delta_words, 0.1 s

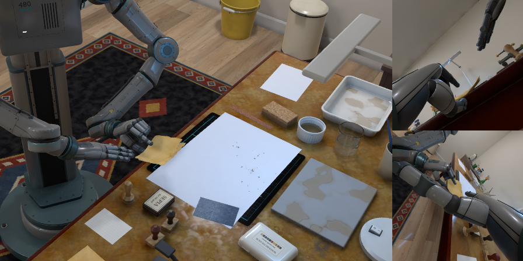R -198 1049 1057, 24 97 -8, 79 -15 59, 93, tips 123 8 34, 27 141 92, 5 150 97, -17 141 93, -39 120 81. L -78 1093 1227, 77 31 -55, -27 95 17, 16, tips 15 -24 122, 15 -72 123, 6 -36 87, -9 -31 79, -18 -32 70. Camera 1104, 4 64 77, 100 -7 0

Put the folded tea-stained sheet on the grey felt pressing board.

R right 0t500500500i500500500m500500500r500500500l499500499 L right 2 near 1 open 1t500500500i500500500m500500501r501500500l500500501
